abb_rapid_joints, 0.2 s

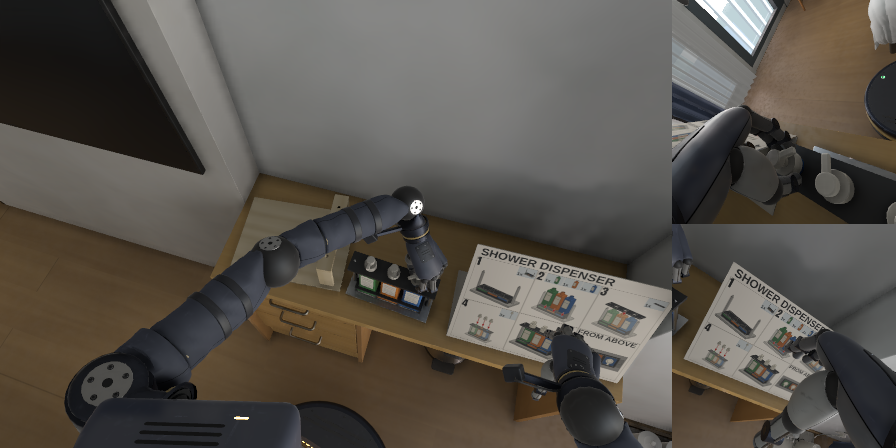R joints 81 92 -86 133 -121 60 -130, 430 -350 1143, 0 0 -100, 100 0 0, 96, tips 15 -12 123, 21 106 124, 4 106 125, -13 107 122, -28 104 102. L joints 68 -7 -77 31 103 -81 -96, 551 -78 986, 1 0 -100, 61 79 1, 26, tips 15 -25 125, 24 -64 126, 7 -67 126, -10 -40 66, -21 -39 59. Torso joints 862. Base. Camera 157 -108 1995, 40 24 -89, 42 -90 -6
T_ROB_R: MoveAbsJ [81.0,91.5,-86.4,133.1,-121.2,59.6,-129.7], vmax, fine, tool0;
T_ROB_R: g_MoveTo 96.0;
T_ROB_R: Set_thumb [15.0,-12.0,123.1];
T_ROB_R: Set_index [21.1,105.7,124.2];
T_ROB_R: Set_middle [4.0,106.3,125.3];
T_ROB_R: Set_ring [-12.5,106.7,121.6];
T_ROB_R: Set_little [-28.1,104.4,102.2];
T_ROB_L: MoveAbsJ [68.5,-6.7,-77.2,31.2,103.1,-81.2,-96.2], vmax, fine, tool0;
T_ROB_L: g_MoveTo 25.5;
T_ROB_L: Set_thumb [15.3,-25.0,124.6];
T_ROB_L: Set_index [24.1,-64.4,125.6];
T_ROB_L: Set_middle [6.5,-66.6,125.5];
T_ROB_L: Set_ring [-9.8,-39.9,65.9];
T_ROB_L: Set_little [-21.3,-39.4,59.5];
Set_torso [861.7];
Set_base [0.0,0.0,0.0];

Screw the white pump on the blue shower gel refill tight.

T_ROB_R: MoveAbsJ [80.9,91.6,-86.4,133.2,-121.3,59.6,-129.7], vmax, fine, tool0;
T_ROB_L: MoveAbsJ [69.6,-5.7,-80.8,32.8,106.8,-79.9,-95.3], vmax, fine, tool0;
T_ROB_L: g_MoveTo 8.4;
T_ROB_L: Set_thumb [16.7,-44.2,119.1];
T_ROB_L: Set_index [22.5,-55.8,122.7];
T_ROB_L: Set_middle [5.5,-58.0,122.1];
T_ROB_L: Set_ring [-9.8,-39.9,62.9];
T_ROB_L: Set_little [-20.8,-39.4,56.4];
Set_base [0.1,0.0,0.0];
